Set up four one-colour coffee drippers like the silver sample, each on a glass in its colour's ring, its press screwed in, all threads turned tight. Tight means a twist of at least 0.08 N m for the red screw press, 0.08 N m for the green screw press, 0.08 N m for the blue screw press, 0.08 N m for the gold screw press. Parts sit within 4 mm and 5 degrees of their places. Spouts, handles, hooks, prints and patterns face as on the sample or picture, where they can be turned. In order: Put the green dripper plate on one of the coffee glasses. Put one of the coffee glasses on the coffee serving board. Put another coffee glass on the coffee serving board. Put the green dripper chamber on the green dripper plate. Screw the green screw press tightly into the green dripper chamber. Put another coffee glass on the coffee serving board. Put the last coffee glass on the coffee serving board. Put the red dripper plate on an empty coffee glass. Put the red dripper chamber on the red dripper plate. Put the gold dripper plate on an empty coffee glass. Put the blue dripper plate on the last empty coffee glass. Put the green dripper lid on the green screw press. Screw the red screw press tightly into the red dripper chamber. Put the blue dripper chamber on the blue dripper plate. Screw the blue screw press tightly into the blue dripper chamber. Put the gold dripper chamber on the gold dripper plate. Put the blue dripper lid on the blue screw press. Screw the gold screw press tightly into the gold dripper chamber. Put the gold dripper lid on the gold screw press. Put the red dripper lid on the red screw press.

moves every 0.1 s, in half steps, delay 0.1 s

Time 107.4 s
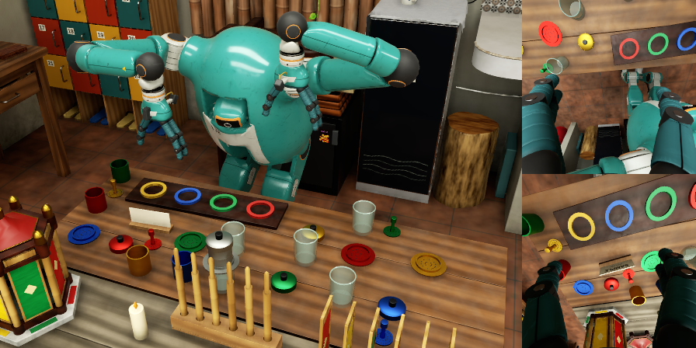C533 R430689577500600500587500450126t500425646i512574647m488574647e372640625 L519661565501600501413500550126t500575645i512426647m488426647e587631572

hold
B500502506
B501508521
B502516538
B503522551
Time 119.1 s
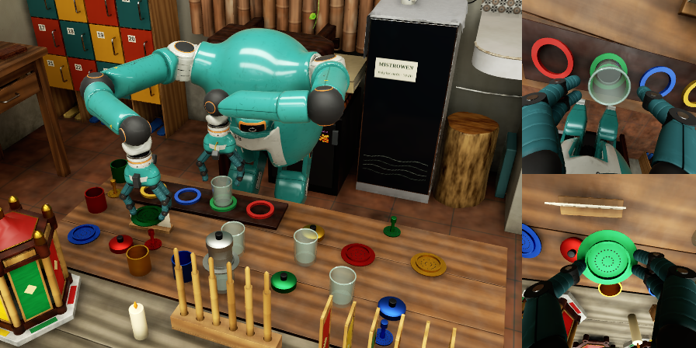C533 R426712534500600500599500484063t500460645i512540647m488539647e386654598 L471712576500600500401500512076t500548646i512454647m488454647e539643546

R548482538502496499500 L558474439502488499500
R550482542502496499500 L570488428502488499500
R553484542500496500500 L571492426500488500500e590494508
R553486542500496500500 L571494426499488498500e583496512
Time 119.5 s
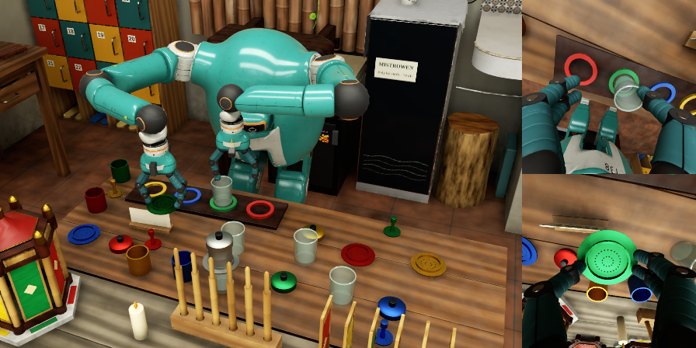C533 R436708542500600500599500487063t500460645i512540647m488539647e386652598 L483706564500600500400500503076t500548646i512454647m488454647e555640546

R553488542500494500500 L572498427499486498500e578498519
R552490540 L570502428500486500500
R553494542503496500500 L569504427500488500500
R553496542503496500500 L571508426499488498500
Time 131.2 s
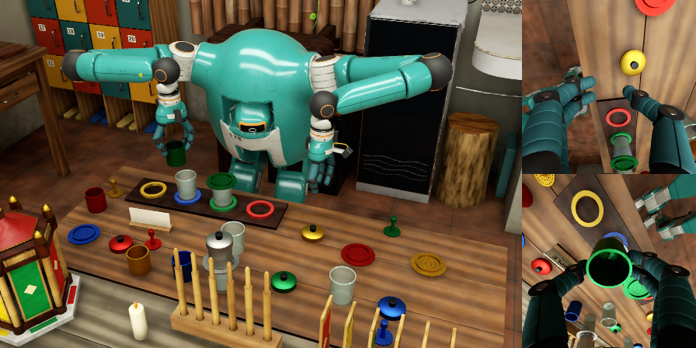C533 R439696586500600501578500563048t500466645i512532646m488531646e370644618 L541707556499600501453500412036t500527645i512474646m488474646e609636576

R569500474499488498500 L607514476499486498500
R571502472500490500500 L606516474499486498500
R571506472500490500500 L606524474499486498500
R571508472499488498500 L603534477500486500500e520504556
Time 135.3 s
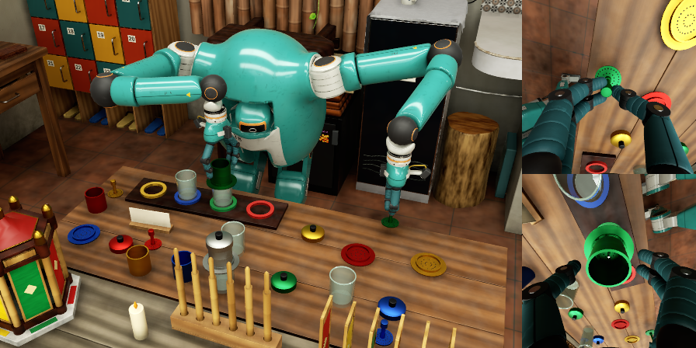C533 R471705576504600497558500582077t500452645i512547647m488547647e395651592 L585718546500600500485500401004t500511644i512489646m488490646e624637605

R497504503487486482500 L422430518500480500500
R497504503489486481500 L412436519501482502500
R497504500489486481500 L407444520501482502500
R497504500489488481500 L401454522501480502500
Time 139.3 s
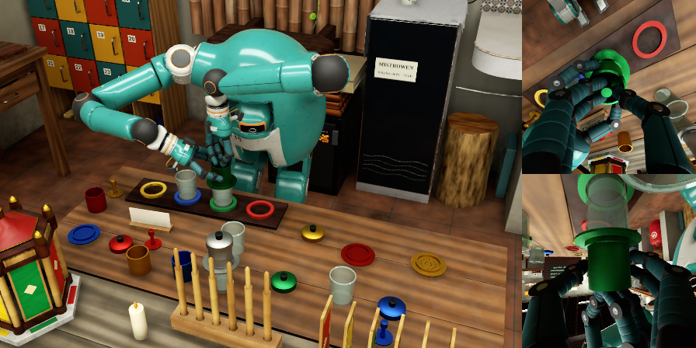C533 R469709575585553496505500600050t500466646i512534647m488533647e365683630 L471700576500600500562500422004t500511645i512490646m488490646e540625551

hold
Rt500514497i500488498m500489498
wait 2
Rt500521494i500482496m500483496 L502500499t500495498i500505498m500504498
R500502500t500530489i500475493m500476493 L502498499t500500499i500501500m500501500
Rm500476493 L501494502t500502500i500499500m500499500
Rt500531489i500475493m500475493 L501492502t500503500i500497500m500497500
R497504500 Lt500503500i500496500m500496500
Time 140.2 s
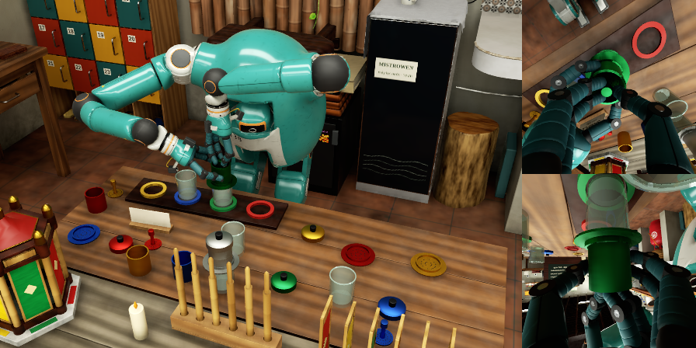C533 R469709575585553496505500600048t500468645i512533646m488532646e366683630 L471699576500600500562500422008t500513645i512488646m488488646e540625551

hold
Lm500499499
R500502500
L499500498t500498501i500504500m500499500
L497502497t500497501m500498501
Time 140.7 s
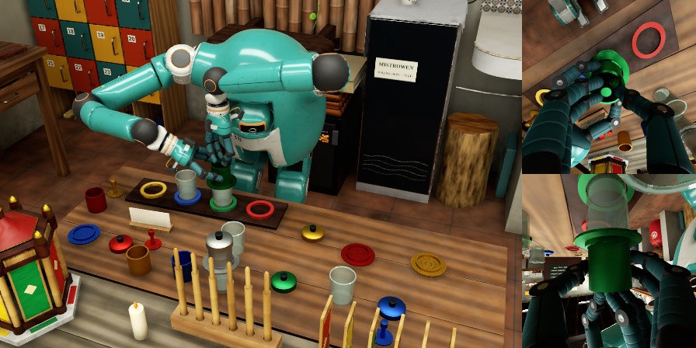C533 R469709575585553495506500600048t500468645i512533646m488532646e365683630 L471698576500600500562500422014t500515645i512485646m488484646e540625551

L496504495t500496501i500505500
L497506497t500495500i500501500
L499506498t500495500i500499500
Lt500495498i500504499m500504499
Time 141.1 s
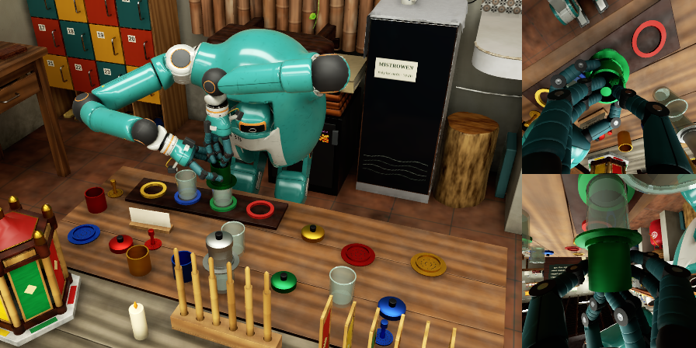C533 R469709575585553495506500600048t500468645i512533646m488532646e365683630 L471699575500600500562500422009t500511646i512487647m488483647e540625551

L499504498500504500500t500486492i500514494m500513495
L497504500500522500500t500477486i500522490m500520492
L497502500500546500500t500474484i500524488m500519491
L497500500500576500500e501512494
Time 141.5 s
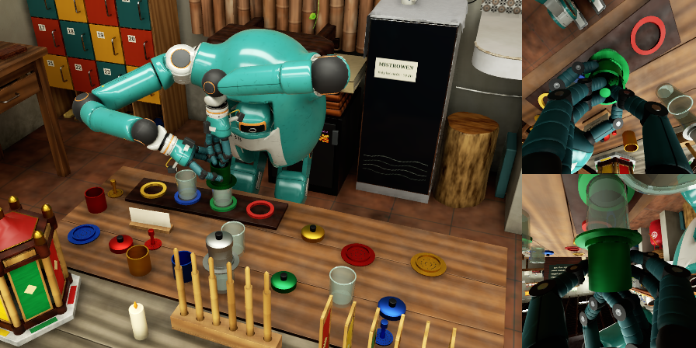C533 R469709575585553495506500600048t500468645i512533646m488532646e365683630 L471700575500600500553500415002t500508644i512489646m488489645e540626551

L497500500500598500500m500516493
L496500501500608500500t500477487i500521490m500514494
L496500501498612501500t500483491i500517493m500510496
L496500501498612501500t500480489i500519492m500512495e496516495
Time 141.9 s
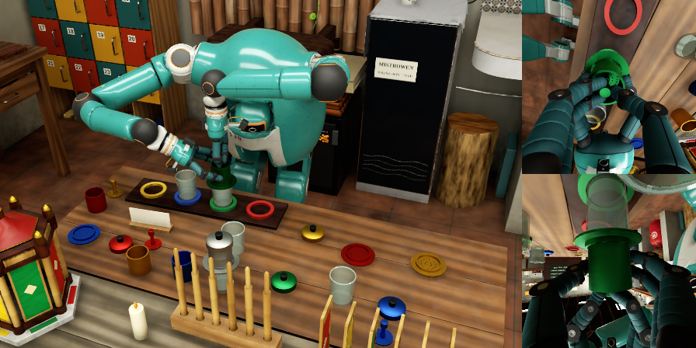C533 R469709575585553495506500600048t500468645i512533646m488532646e366683630 L470700575500600501483501402002t500508644i512489646m488489645e539630549

L498500501497610500500t500477487i500521490m500514494
L497500503497610500500t500475485i500523489m500516493
L500502503500612500500t500477487i500521490m500515494
L500500503500612500500t500483491i500517493m500510496
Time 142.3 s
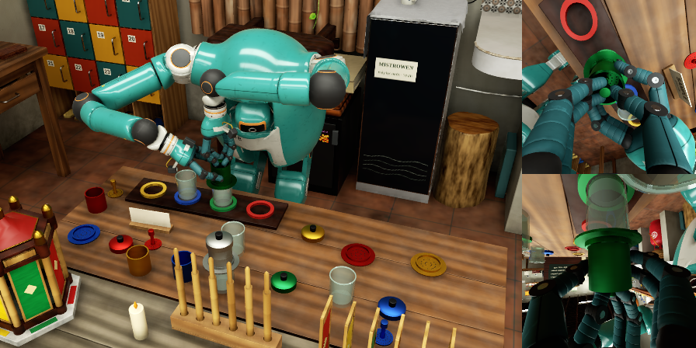C533 R469709575585553495506500600048t500468645i512533646m488532646e366683630 L469700576500600500415500447002t500508644i512489646m488489645e538634548

L500500503500612500500t500481490i500518492m500511496e499514496
L500502503498610501500t500482491i500517493m500510496
L501500502498610501500t500481490i500518492m500511496
L504500502497612500500t500478487i500520490m500513494
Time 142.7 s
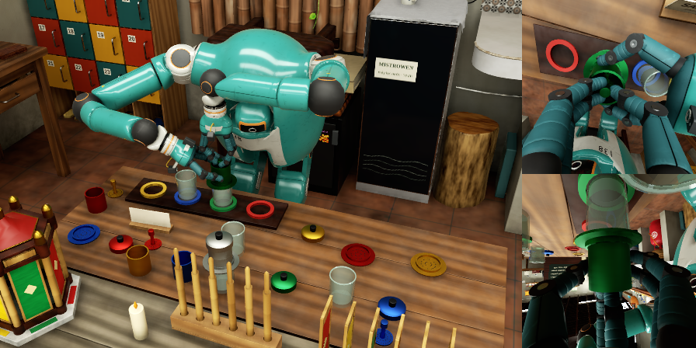C533 R469709575585553495506500600048t500468645i512533646m488532646e366683630 L469700576500600500404499527003t500509645i512489646m488488645e538638547

L504502502499612498500t500476485i500522489m500515493
L503502500500610500500t500475484i500523488m500516492e503510497
L503500500500610500500m500516493
L504500499498610501500t500475485
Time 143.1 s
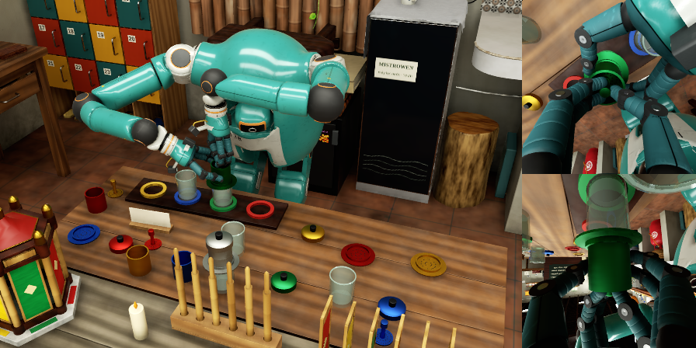C533 R469709575585553495506500600048t500468645i512533646m488532646e366683630 L470700577500600501455500589002t500509644i512490646m488489645e538642546

L503500497498612501500
L503500497500612500500
L503500497500610500500
L502500496500610500500e503512497
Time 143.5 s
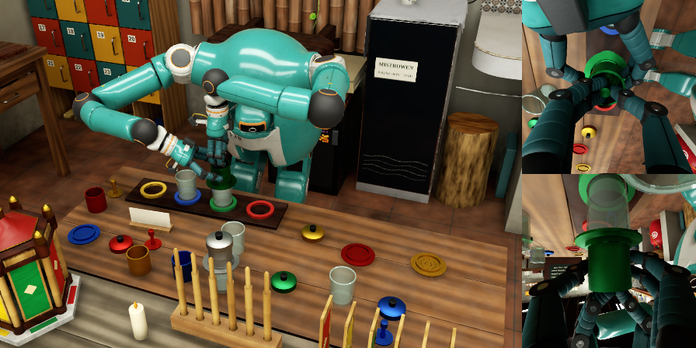C533 R469709575585553495506500600048t500468645i512533646m488532646e366683630 L471700577500600501536499593002t500508644i512490646m488489645e538646545

L502500496498612501500
L502500496498612501500
L501500494498610501500
L499500496499610498500e499508498
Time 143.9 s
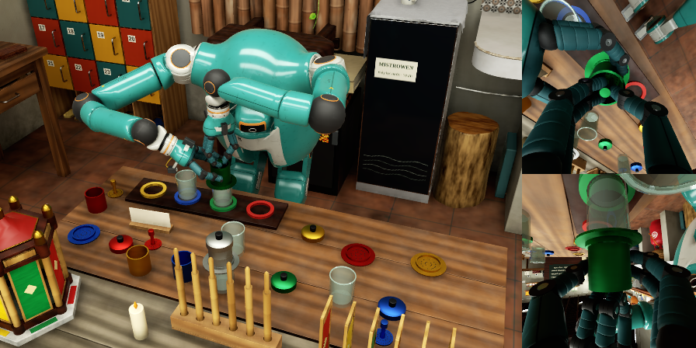C533 R469709575585553495506500600048t500468645i512533646m488532646e366683630 L471700576500600501593500536002t500508644i512490646m488489645e539649545

L499500496499604498500
L497500497500566500500
hold
hold
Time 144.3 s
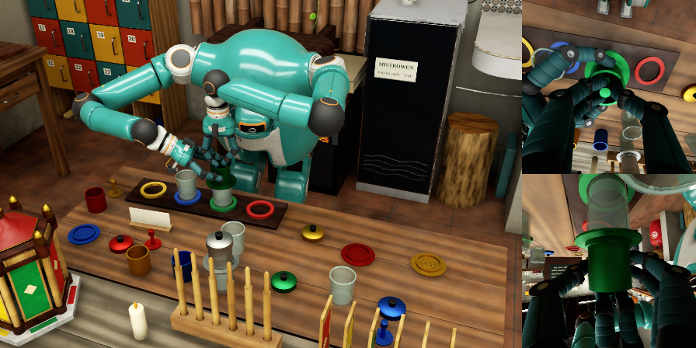C533 R469709575585553495506500600048t500468645i512533646m488532646e365683630 L471700576500600501597500477002t500508644i512490646m488489645e538651545

hold
L500498500t500487494i500512495m500508497
L500496500t500501500i500501500m500501500
L499492498t500501500i500499500m500499500
L499490498500498500500t500502500i500498500m500497500
L500492500500486500500t500502499i500497499m500496499
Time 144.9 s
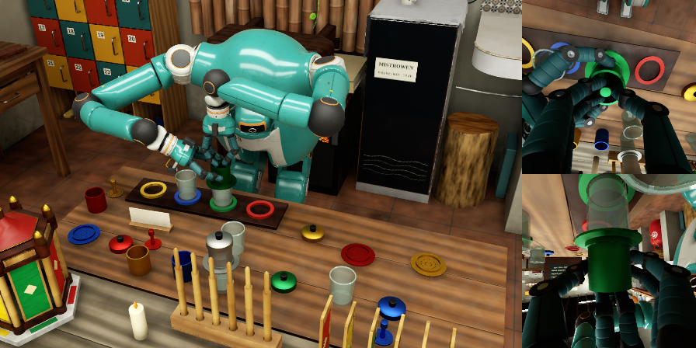C533 R469709575585553495506500600048t500468645i512533646m488532646e365683630 L471699576500600501597500477006t500511645i512488647m488488646e538651545

L501496502500466500500t500502499i500497499
L501498502500436500500t500502499
L500500503500410500500t500501500m500502500
L498500504500398500500e501482502
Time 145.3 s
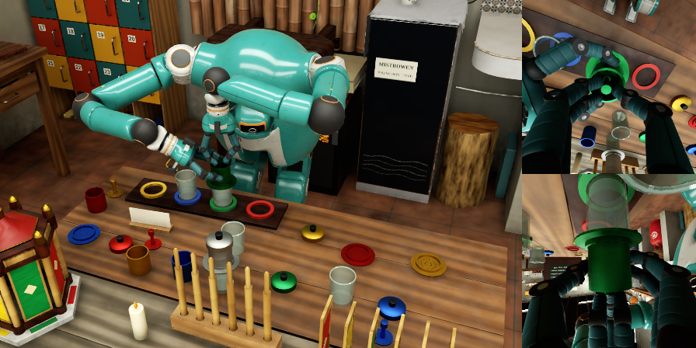C533 R469709575585553495506500600048t500468645i512533646m488532646e365683630 L471698576500600500600500504012t500513644i512484646m488484645e539649545

L498500504502396499500t500502500
L498500501502396499500t500503500m500499501
L497502503501396502500t500503501i500499501
L497500503501394502500m500497502e503480503
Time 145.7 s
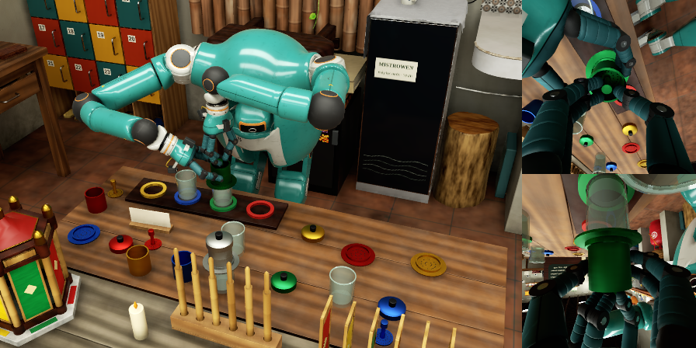C533 R469709575585553495505500600048t500468645i512533646m488532646e365683630 L471698577500600500569499572013t500515644i512484646m488486645e538646545

L498500501500394500500t500502501m500498501
L497500500500396500500
L497500500502396499500
L496500498503396500500
